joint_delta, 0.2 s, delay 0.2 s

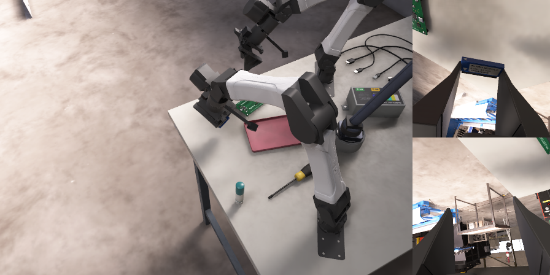R joints 10 -18 130 28 85 -5, 363 -238 102, 61 19 -77, -28 96 1, 75. L joints 33 24 89 41 76 4, 408 24 71, 22 -43 -87, 55 79 -25, 47. Camera 278 722 894, 16 -59 -79, -98 -19 -6

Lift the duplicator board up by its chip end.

R588632367621519470500 L477424593474417628490
